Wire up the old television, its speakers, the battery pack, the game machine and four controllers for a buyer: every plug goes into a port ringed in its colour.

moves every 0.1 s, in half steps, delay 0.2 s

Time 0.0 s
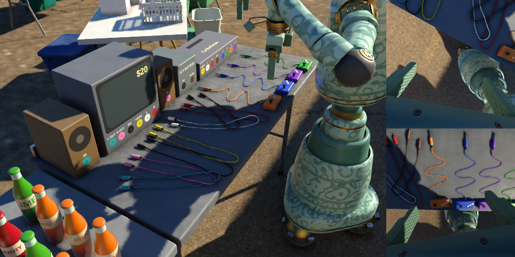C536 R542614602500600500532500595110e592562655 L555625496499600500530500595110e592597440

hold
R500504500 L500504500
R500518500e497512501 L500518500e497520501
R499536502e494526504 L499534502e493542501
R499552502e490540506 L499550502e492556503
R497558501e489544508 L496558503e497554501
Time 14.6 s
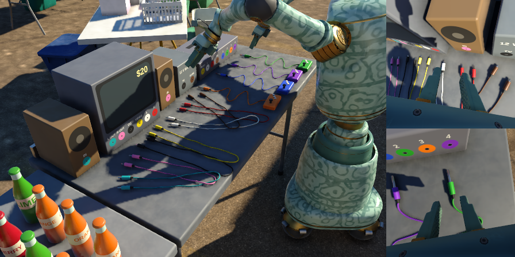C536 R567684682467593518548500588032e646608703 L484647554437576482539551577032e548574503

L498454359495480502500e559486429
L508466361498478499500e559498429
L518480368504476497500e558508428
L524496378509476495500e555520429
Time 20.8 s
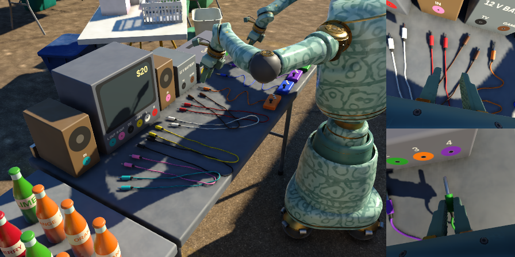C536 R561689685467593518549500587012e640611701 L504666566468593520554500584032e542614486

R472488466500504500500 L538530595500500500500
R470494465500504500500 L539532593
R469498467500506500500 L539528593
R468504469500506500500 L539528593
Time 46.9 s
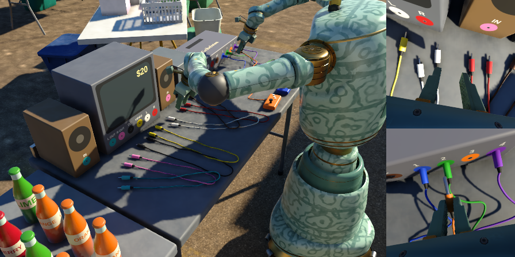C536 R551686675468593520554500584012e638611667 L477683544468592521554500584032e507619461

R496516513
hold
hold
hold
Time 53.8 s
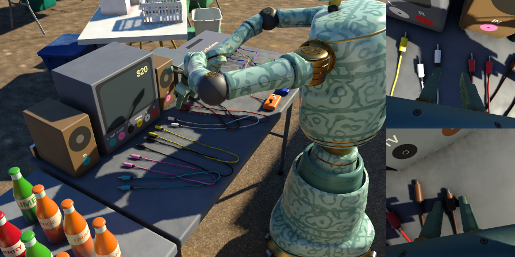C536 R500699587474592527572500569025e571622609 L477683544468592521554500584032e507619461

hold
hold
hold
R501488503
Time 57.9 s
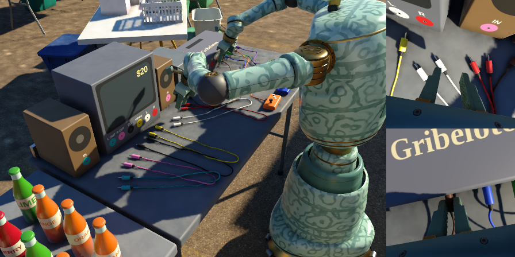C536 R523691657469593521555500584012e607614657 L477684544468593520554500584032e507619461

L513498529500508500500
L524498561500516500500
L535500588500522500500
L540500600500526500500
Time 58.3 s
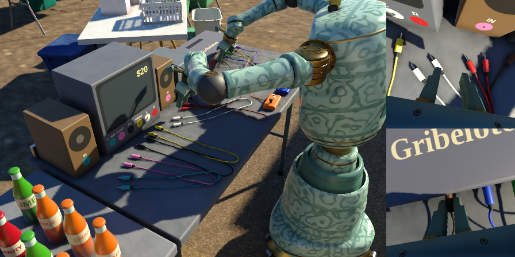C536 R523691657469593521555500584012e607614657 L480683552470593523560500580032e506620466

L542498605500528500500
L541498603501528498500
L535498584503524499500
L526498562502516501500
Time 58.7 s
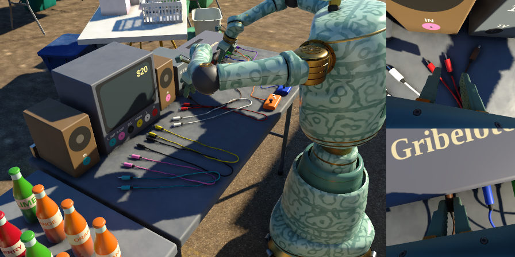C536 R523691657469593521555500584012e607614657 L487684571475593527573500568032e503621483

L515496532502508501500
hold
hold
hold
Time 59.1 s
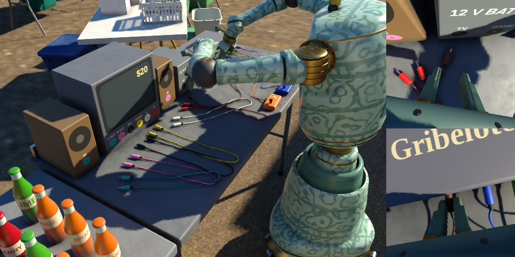C536 R523691657468593521555500584012e607614657 L491683579477593529578500563032e503622490

R504498497500498500520 L488520505500500500497
L478540514
L474556516e504526524
L475556515
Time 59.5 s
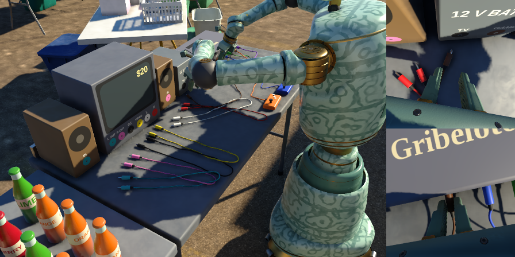C536 R523691656468593520554500584032e607614657 L489688581477593529578500562029e503624492

L481550511
L488540505501500503500
L496522503
hold
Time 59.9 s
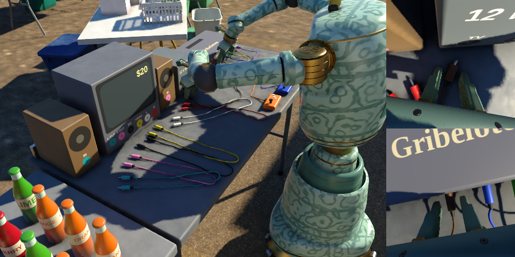C536 R523691656468593521554500584032e607614657 L484698583476593529578500562029e504630496

L501506498500500500471
hold
L505506503
hold
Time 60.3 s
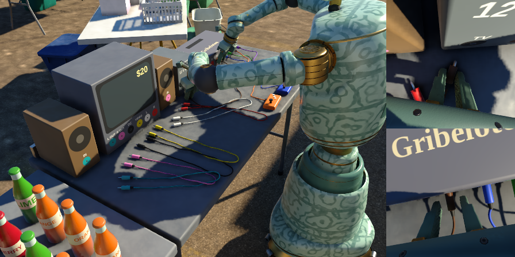C536 R523691656468593521554500584032e607614657 L484698583475592529578501562012e504630496

R503492499 L508492502
R509482495 L509464500
R520470487 L514438507501496498500
R533462478 L524430519499490497500
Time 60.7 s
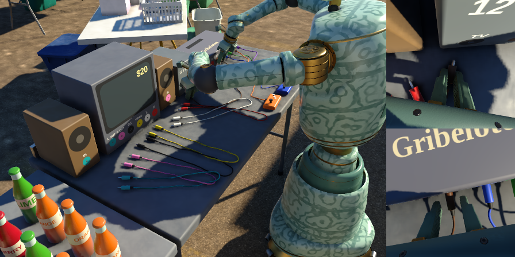C536 R525689656468593520554500584032e608613657 L485694583476592530578500563012e504629495

R545468473 L537446538498482499500
R551482469 L542468559498474499500
R554494466 L544490569498468499500
R553498468 L541502571500466500500
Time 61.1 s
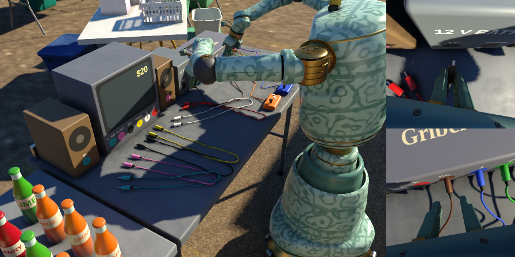C536 R532683651468592521554500584032e615608660 L491685590473593526570500571012e504622503

R545498473 L526514560500472500500
R530498479 L508528542
R517500488 L498530521
R507500495 L498516508502500501500
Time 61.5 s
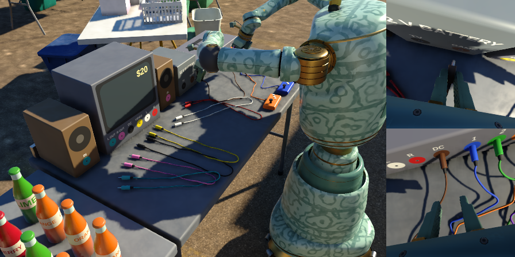C536 R541683645468592520554500584032e620606662 L497688603469593520555501583012e510623519

R504498497
hold
hold
hold
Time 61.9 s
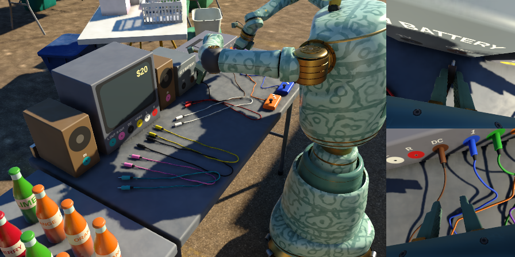C536 R542683644468593520554500584032e621606662 L496690604469593521555500583012e510625520

L493498505
L484498510
L480498514
L477498515
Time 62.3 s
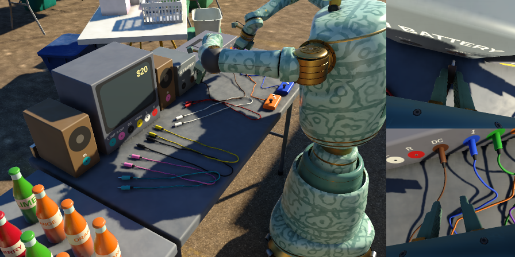C536 R542683644468593520554500584032e621606662 L495690605469593521555500583012e511625521

L477498515
L469500518
L476502513
hold
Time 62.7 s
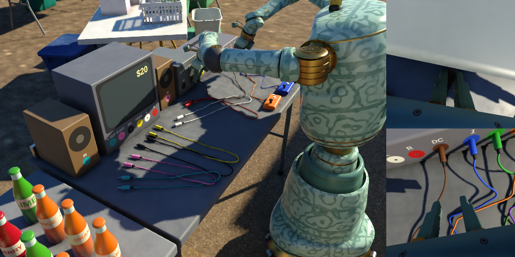C536 R542683644468593521554500584032e620606662 L492690607471594520556500583012e513626525

hold
L492500503
L501498498
L502498496
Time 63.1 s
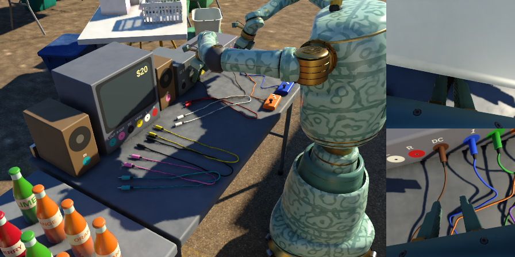C536 R542683644468593520554500584032e621606662 L492690607470593520556500583012e513626525

hold
hold
hold
L503498499500500500520
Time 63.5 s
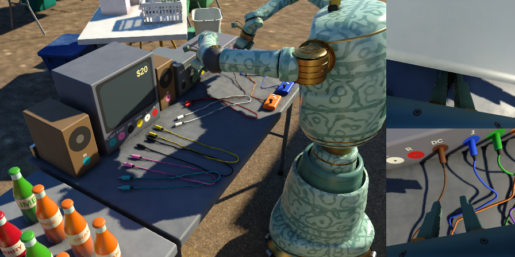C536 R542683644468593520554500584032e620606662 L492690607469593521556500583012e512626524

hold
hold
hold
L501496498e498490499
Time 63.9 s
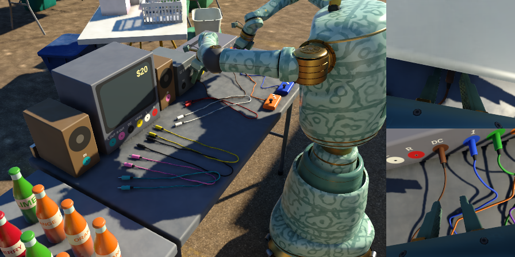C536 R542683644468593520554500584032e620606662 L492690607469593521556500583032e512626524

L510478489
L518460478500498500500
L514460462501488503500
L504474451500476504500
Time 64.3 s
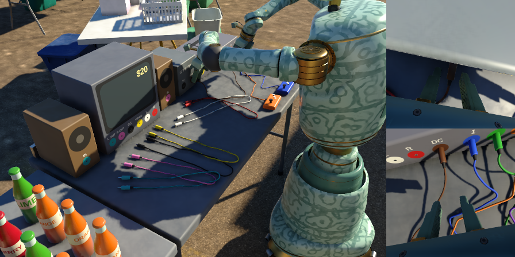C536 R542683644468593520554500584032e621606662 L493686605469593521555500583032e510622521

L493490441499468506500
L488496434499466506500
L485502430497464505500
L485500430498464504500
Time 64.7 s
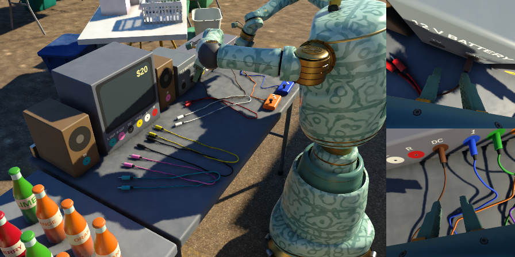C536 R542683644468593520554500584032e621606662 L492682592460591513535501594032e507617514

L485502430500464504500
L485500430499466506500
L485500430499466506500
L487500431499464506500
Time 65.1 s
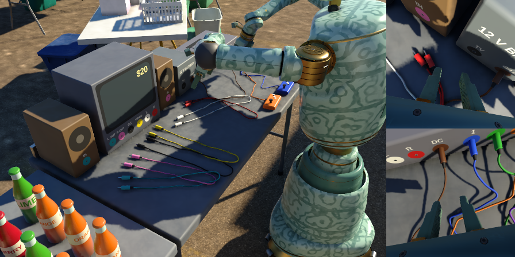C536 R542683644468593520554500584032e621606662 L489683578455589503510502599032e505614506

L487502431499464506500
L487500431497466505500
L487500431497466505500
L489500432499466506500
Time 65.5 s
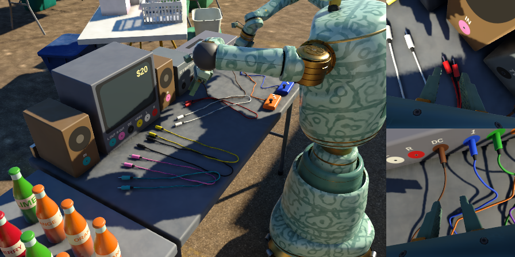C536 R542683644468593520554500584032e621606662 L485683563451587491485501599032e504612500

L491502437500468504500
L492500449500474504500
L495500469499484502500
hold
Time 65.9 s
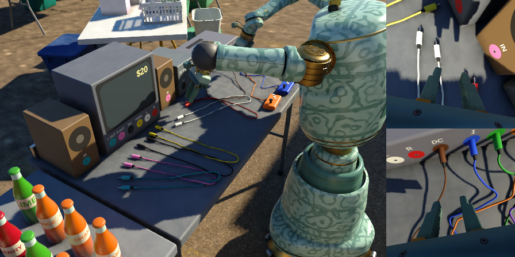C536 R542683644468593520554500584032e621606662 L483683552451585483467500594032e503609494

hold
hold
hold
B500499500
B500491500
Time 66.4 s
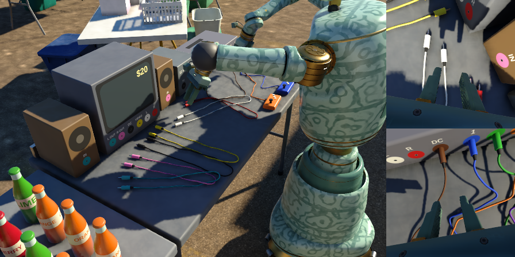C536 R542683644468593520554500584032e621606662 L483683551451585481464500593032e503609494

B500477500
B500462500
B500454500
R503500504 B500454500
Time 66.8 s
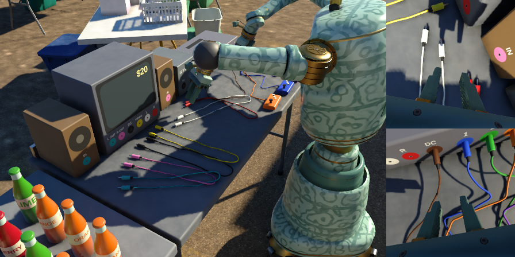C536 R546683651468593521554500584032e625606669 L487684558452585481464500593032e508609501

B500463500
B500477500
hold
hold
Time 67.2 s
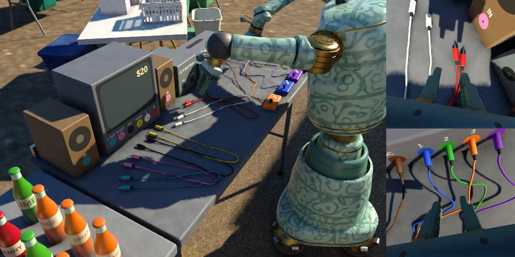C536 R555683665468593520554501584032e634606682 L496683572451585481464500593032e516609514

hold
hold
hold
hold
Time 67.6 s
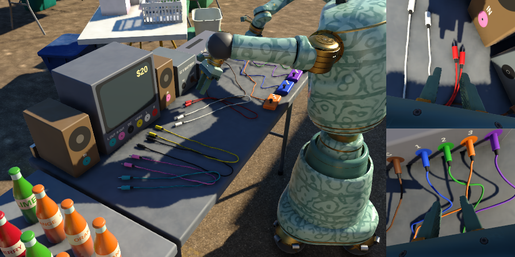C536 R555683665468593520554500584032e634606682 L496683571451585481464500593032e516609514

hold
hold
hold
L480508490500494500495
L459518480500490500488
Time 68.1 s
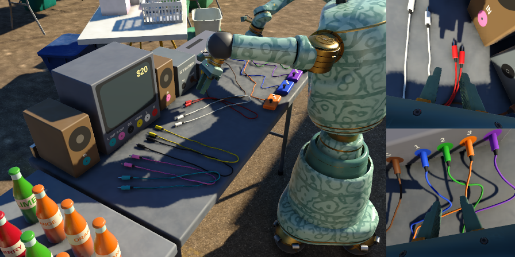C536 R555683665468593520554500584032e634606682 L496683571451585481464500593032e516609514

L439528470500484500500
L431532468500482500500
L443536476499486502500
L460536487501492503500
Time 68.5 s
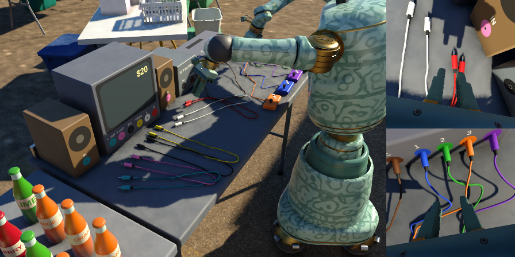C536 R555683664468593520554500584032e634606682 L487688567453585477456501590020e516614512

L479536498
L490534502502500501497
L496522503500500500500
hold
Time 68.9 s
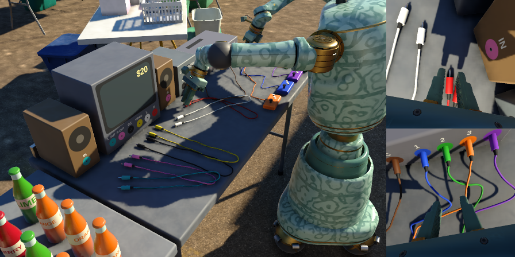C536 R555683664468593520554500584032e634606682 L479696565454585475451500587019e516619513

hold
L501506498500500500484
hold
L503504495
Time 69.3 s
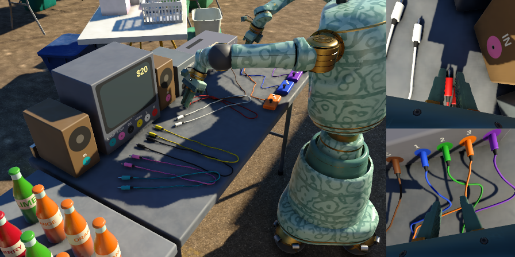C536 R555683664468593520554500584032e634606682 L479697565454585475451500587012e516620514

L510502480499488497500
L516500463499474497500
L519500456498466499500
L518500460498468499510
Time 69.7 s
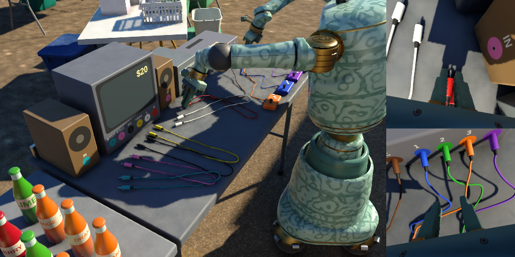C536 R555683665468593520554500584032e634606682 L480697563456585472447500585012e516619512

L512500475498480499503
L507496490500492500497
L506478505502506496500
L510458516505516494505
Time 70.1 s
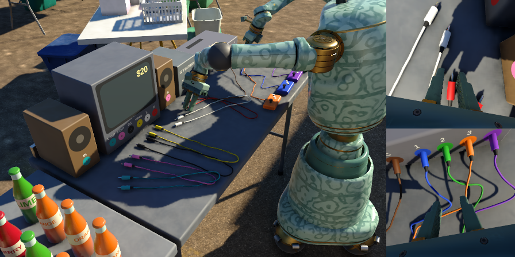C536 R555683664468593520554500584032e634606682 L482697556461585465433500574016e516618511

L517452533507524490500
L526458551508526488505
L533466565508528488500
L535470570508528488503
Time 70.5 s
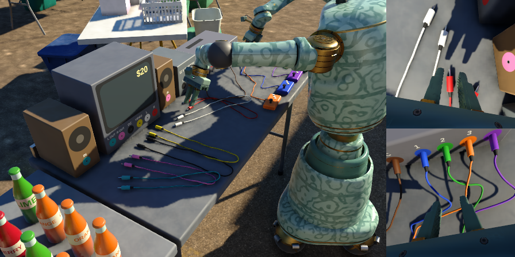C536 R555683664468593520554500584032e634606682 L485689561462588472442501581029e516614509

L529476559507524490500
L521482544506516492500
L514490522504508495500
L505496507
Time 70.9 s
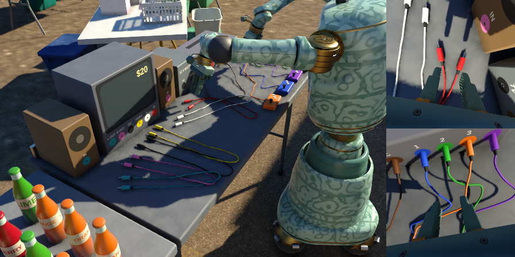C536 R555683665468593520554500584032e634606682 L492684575465592484458500591032e516612514

hold
hold
hold
L492502498500514500497
L482504496500526500496
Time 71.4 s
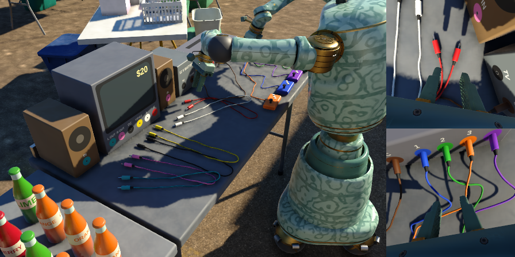C536 R555683664468593520554500584032e634606682 L492683576466593485459500591032e516612514

L478508494500532500500
L480510495503532499500
L484512497503528499500
L484518497500522500500
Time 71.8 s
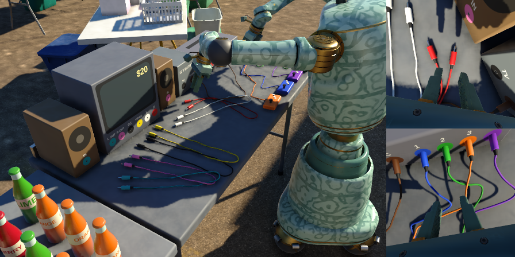C536 R555683664468593520554500584032e634606682 L488685575464593492479500598028e516615509

L487532500500514500500
L487542503
L491544505
L494538504
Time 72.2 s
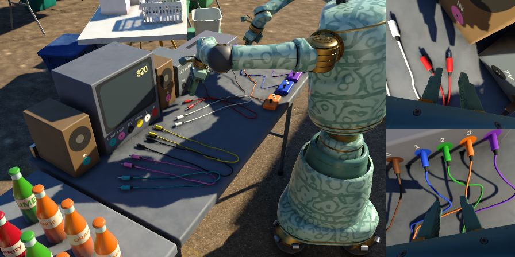C536 R555683665468593520554500584032e634606682 L486690575465593496490500599028e516620508

L497522501
hold
hold
L503498499500500500472
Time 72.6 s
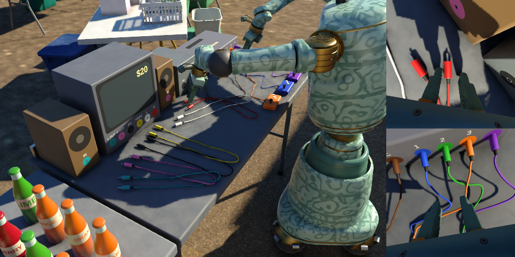C536 R555683664468593520554500584032e634606682 L484697576464593496490500599028e516623509

hold
hold
hold
L498502499
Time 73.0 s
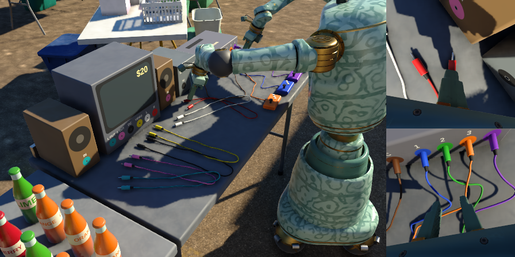C536 R555683664468593520554500584032e634606682 L485696576464593496490500599000e516623509

R501500503 L498478499
L501450503
R505498504 L514432522503506504500e498458508
R506498505 L529438545501514507500e500462522
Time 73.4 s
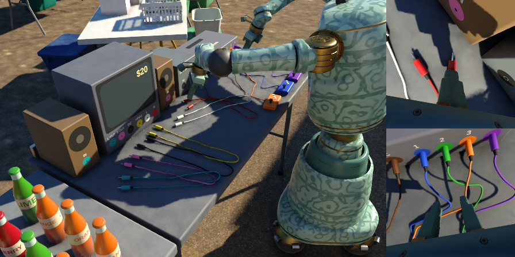C536 R555683665468593520554500584032e634606682 L485689576464593496490500599000e516620508

R505498507 L542462569501520512500
R505498507 L549486586503526513500
R505498507 L554498594505528513500
R507500508 L556500594505528513500
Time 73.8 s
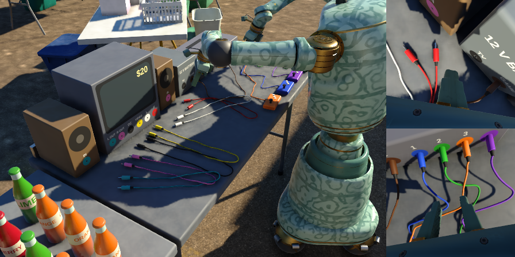C536 R556683666468593520554500584032e635606683 L493683591457590504506498600000e516616516

R507500508 L556500594504528515500
R507500508 L556502594504530515500
R505498507 L557502593505530513500
R505498507 L555500592505528513500
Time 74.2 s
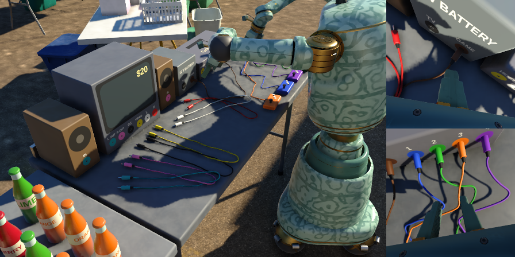C536 R557683668468593520554500584032e637607683 L505683611450585516527497596000e519618531

R504498506 L554500594505528513500e531508573
R505500504 L556502594504528515500
R503500504 L553506593504530515500
R504498502 L545514585505528513500
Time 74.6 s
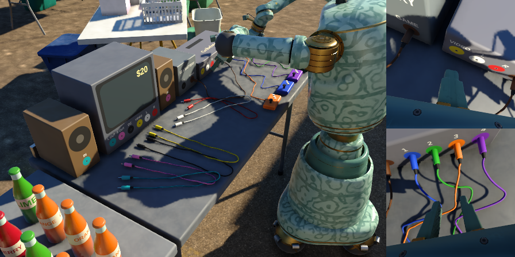C536 R558683669468593520554500584032e638606684 L515684628447580527543499590000e525620545

R503498504 L523524562503518508500
L504532538503508504500
L496524518
L496510505
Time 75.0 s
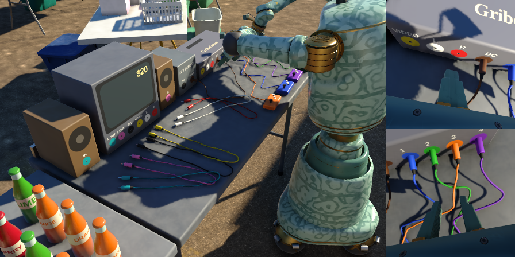C536 R559683670468593520554500584032e639607684 L522688642446576535555500584000e532626555

L499500497500500500500
L499498497
hold
L498498499500500500532
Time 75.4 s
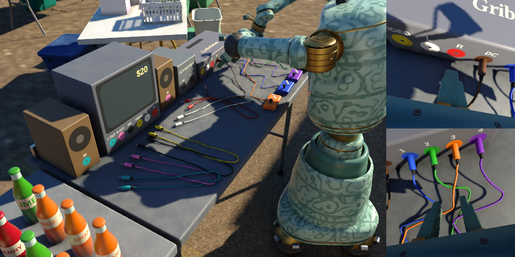C536 R559683670468593520554500584032e639607684 L521689643446576536555500583000e532627555

hold
hold
hold
L504496497
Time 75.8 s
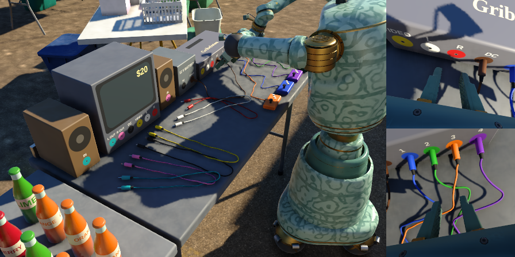C536 R559683670468593520554500584032e639607684 L521689643446576536555500583032e532627555

L511478487
L513458473500498500500
L495460446499488497500e474462467
L472476422498478495500
